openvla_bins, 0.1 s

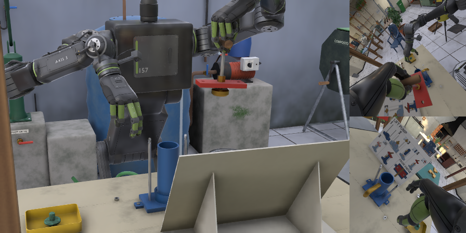R -127 28 1198, -1 96 29, 58 24 -78, 74, tips 15 2 124, 24 92 126, 6 92 125, -10 40 66, -21 40 59. L 133 -180 1206, 1 95 33, 93 -13 34, 0, tips 15 -41 123, 24 -53 124, 5 -50 123, -10 -43 56, -22 -42 51. Base. Camera 612, 1 -95 -30

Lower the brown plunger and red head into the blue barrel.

118 135 131 128 126 128 198 128 128 128 128 128 128 128 128 128 128 128 128 128 128 128 115 137 125 129 125 125 0 128 128 128 128 128 128 128 128 128 128 128 128 128 128 128 128 128 128
